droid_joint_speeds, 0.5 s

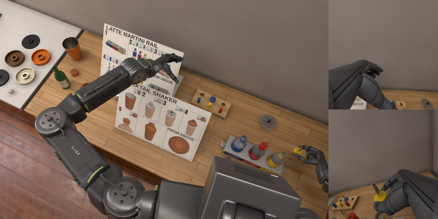R joints -48 60 15 110 -45 8 171, 398 -364 241, 41 77 -50, 86 -50 -7, 15, tips 13 20 105, 12 57 106, 5 38 52, -9 36 47, -18 35 43. L joints 72 60 -79 102 88 -28 55, 578 150 410, 1 -77 -64, -100 -1 0, 81, tips 13 10 103, 18 -89 104, 3 -90 105, -11 -90 102, -23 -88 86. Torso joints 921. Base. Camera 27 108 1243, 41 7 -91, 17 -99 0

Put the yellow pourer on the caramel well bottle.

[0.13, -0.09, -0.20, 0.02, 0.08, -0.08, -0.21, 1.00, 0.000, 0.000, 0.000, 0.000, 0.000, 0.000, 0.000, 0.000, 0.000, 0.000, 0.000, 0.000, 0.000, 0.000, 0.000, 0.00, 0.00, 0.00, 0.00, 0.00, 0.00, 0.00, 0.00, 0.000, 0.000, 0.000, 0.000, 0.000, 0.000, 0.000, 0.000, 0.000, 0.000, 0.000, 0.000, 0.000, 0.000, 0.000, -0.001, 0.000, 0.000, 0.000]
